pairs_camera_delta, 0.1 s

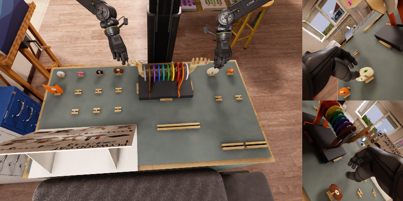R -128 -185 752, 1 64 77, 44 69 -57, 15, tips 12 26 104, 20 53 105, 5 53 105, -8 34 56, -18 33 50. L 319 -177 797, 0 62 79, -6 -79 62, 16, tips 13 -25 105, 20 -53 106, 5 -53 106, -8 -34 55, -19 -34 49. Base. Camera 710, 1 -46 -89

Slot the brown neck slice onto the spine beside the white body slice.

R: position x=-17 y=+3 z=+22 rotation rx=+3.0 ry=+5.7 rz=+8.9 grip=-1 thumb thumb_x=+0 thumb_y=+0 thumb_z=+0 index index_x=+0 index_y=+0 index_z=+0 middle middle_x=+0 middle_y=+0 middle_z=+0 ring ring_x=+0 ring_y=+0 ring_z=+0 little little_x=+0 little_y=+0 little_z=+0 | L: position x=+0 y=+0 z=+0 grip=+1 thumb thumb_x=+0 thumb_y=-1 thumb_z=+0 middle middle_x=+0 middle_y=+0 middle_z=+0 ring ring_x=+0 ring_y=+0 ring_z=+0 little little_x=+0 little_y=+0 little_z=+0 | base forward=+0 left=+0 turn_left=+0.0
